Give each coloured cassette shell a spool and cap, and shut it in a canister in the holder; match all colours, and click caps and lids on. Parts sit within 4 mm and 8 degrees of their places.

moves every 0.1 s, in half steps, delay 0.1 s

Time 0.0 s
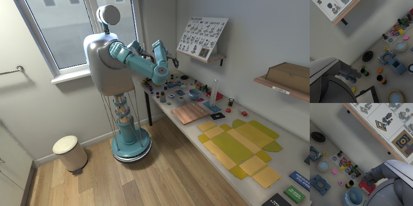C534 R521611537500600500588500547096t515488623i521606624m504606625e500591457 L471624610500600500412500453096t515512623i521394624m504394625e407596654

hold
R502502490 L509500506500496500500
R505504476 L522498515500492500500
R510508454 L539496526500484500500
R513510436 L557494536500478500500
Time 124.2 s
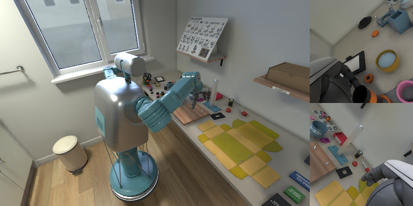C534 R554624425500600500579500561096t515488623i521606624m504606625e493581351 L463676623500600500421500439016t517475607i517433608m507455562e378625579

L498524499
L501522498
L503522499
L500520500
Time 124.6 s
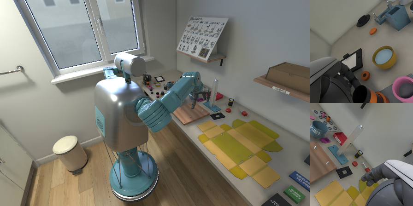C534 R554624425500600500579500561096t515488623i521606624m504606625e493581351 L463681623500600500421500439016t517475607i517433608m507455562e378626579

L500518500
L500514500
hold
hold
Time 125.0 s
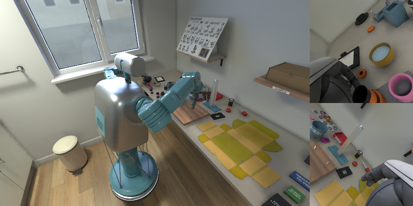C534 R554624425500600500579500561096t515488623i521606624m504606625e493581351 L463684623500600500421500439016t517475607i517433608m507455562e378626579

hold
L500502500t500498499i500503499
Lt499500500i500501500
Lt500501500i500499500
Lt500502500i500498500
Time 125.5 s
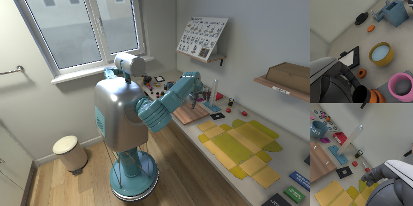C534 R554624425500600500579500561096t515488623i521606624m504606625e493581351 L463685623500600500421500439016t517475607i517432608m507455562e378627579

L500498500t500503500i500498500
L500496500t500503500i500497500
L500484500t500503500i500497500m500500501
L501472496t500501500m500501505
L507470481m500502507
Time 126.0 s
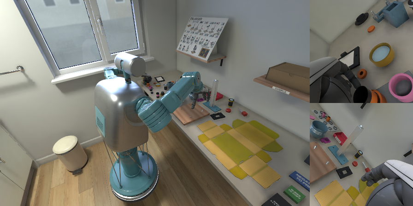C534 R554624425500600500579500561096t515488623i521606624m504606625e493581351 L463683623500600500421500439022t517479607i517429608m507455563e378626579

L516476461t500500499i500498499m500502508
L526482440m500500506
L536486422m500499504
L540488411i499500500
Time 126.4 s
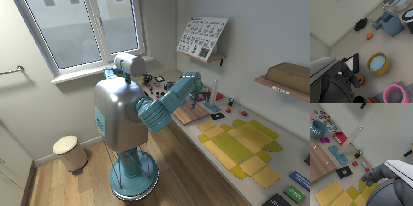C534 R554624425500600500579500561096t515488623i521606624m504606625e493581351 L466678615500600500421500439022t517479606i517427608m507457572e377625578

L540492406m500500502e522496509
L540494406
L543494405
L543498405
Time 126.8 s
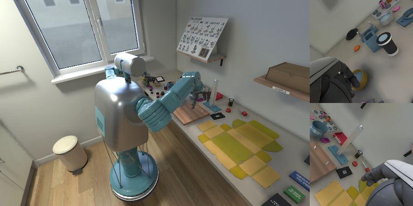C534 R554624425500600500579500561096t515488623i521606624m504606625e493581351 L475676595500600501421501439023t517479606i516426608m507457574e382625580

L541498404
L541500404
L539504408e577506512
L535508419
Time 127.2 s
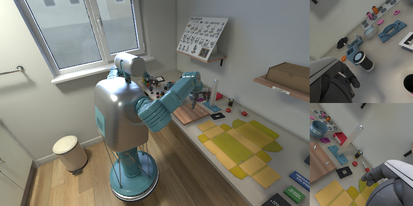C534 R554624425500600500579500561096t515488623i521606624m504606625e493581351 L483675575500600501421501439023t517479606i516426608m507457574e394628583

L529510432
L522514451
L514516471
L505510487
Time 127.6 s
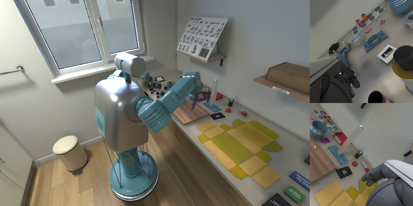C534 R554624425500600500579500561096t515488623i521606624m504606625e493581351 L490678559500600500421501439023t517479606i516426608m507457574e409631584

hold
hold
L500500500
L500502500
L499510502
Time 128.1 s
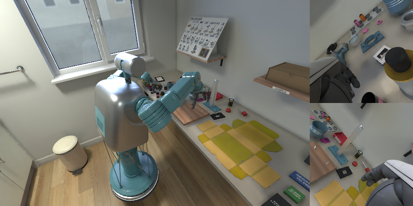C534 R554624425500600500579500561096t515488623i521606624m504606625e493582351 L490679558500600500421500439023t517479606i516426608m507457574e409631584

L497520503500498500500
L497528503
L499530502t500497500i500503500
L500524500t500495500i500505500
